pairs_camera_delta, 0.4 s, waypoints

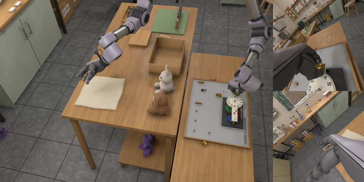R -276 -59 1361, -52 85 -6, -52 -25 82, 96, tips 15 -12 123, 26 105 124, 5 106 125, -16 106 122, -40 102 103. L 599 7 1580, 5 64 77, 25 73 -63, 22, tips 14 -28 124, 22 -66 126, 5 -65 125, -12 -43 56, -28 -40 51. Base. Camera 1305, -6 -67 -74

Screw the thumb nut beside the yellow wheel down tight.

R: position x=+0 y=+0 z=+0 thumb thumb_x=+0 thumb_y=+0 thumb_z=+0 | L: position x=+0 y=-1 z=+1 rotation rx=-3.1 ry=-31.0 rz=-35.0 grip=+7 thumb thumb_x=+0 thumb_y=+4 thumb_z=+0 index index_x=+0 index_y=-5 index_z=+0 middle middle_x=+0 middle_y=-5 middle_z=+0 ring ring_x=+0 ring_y=+0 ring_z=+0 little little_x=+0 little_y=+1 little_z=+0 | base forward=+0 left=+0 turn_left=+0.0
